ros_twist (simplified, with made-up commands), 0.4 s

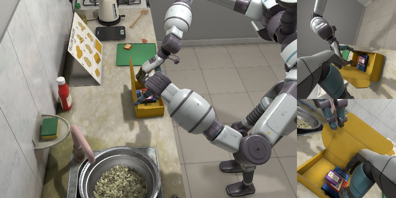R 714 -65 1020, 1 -1 -100, 99 17 1, 55, tips 21 21 153, 30 95 155, 6 96 155. L 770 132 1135, 52 -25 -82, 40 92 -3, 119, tips 21 14 152, 30 -130 154, 5 -130 154. Base. Camera 842 1146 2112, -7 -70 -71, -100 9 1

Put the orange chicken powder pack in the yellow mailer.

right_twist: {linear: {x: 0.011, y: -0.243, z: 0.002}, angular: {x: 0.00, y: -0.01, z: 0.59}}
right_gripper: {position: 0.066}
right_thumb: {thumb_x: 0.000, thumb_y: -0.006, thumb_z: 0.000}
right_index: {index_x: 0.000, index_y: 0.006, index_z: 0.000}
right_middle: {middle_x: 0.000, middle_y: 0.007, middle_z: 0.000}
left_twist: {linear: {x: 0.000, y: 0.000, z: 0.000}, angular: {x: 0.00, y: 0.00, z: 0.00}}
left_gripper: {position: 0.119}
left_thumb: {thumb_x: 0.000, thumb_y: 0.000, thumb_z: 0.000}
left_index: {index_x: 0.000, index_y: 0.000, index_z: 0.000}
left_middle: {middle_x: 0.000, middle_y: 0.000, middle_z: 0.000}
cmd_vel: {linear: {x: 0.000, y: 0.000}, angular: {z: 0.000}}
